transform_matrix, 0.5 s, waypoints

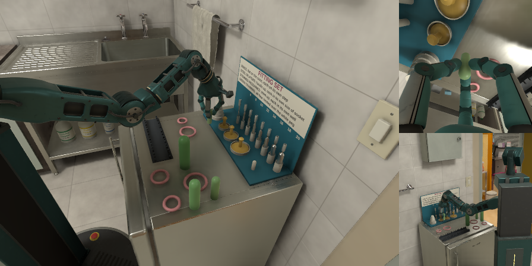R 457 498 100, 3 5 -100, -84 -54 -5, 14, tips 0 -16 152, 13 7 152, -13 8 152. Base. Camera 600 -256 588, -19 77 -61, 97 25 2
matrix: 0.545 -0.838 0.030 0.457 -0.838 -0.544 0.045 0.498 -0.022 -0.049 -0.999 0.100; gripper: 0.014; thumb: 0.000 -0.016 0.152; index: 0.013 0.007 0.152; middle: -0.013 0.008 0.152
base: 0.000 0.000 0.000

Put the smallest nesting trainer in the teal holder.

matrix: 0.254 -0.967 0.030 0.604 -0.967 -0.253 0.019 0.359 -0.011 -0.034 -0.999 0.127; gripper: 0.000; thumb: 0.000 -0.009 0.149; index: 0.002 0.001 0.146; middle: -0.003 0.002 0.146
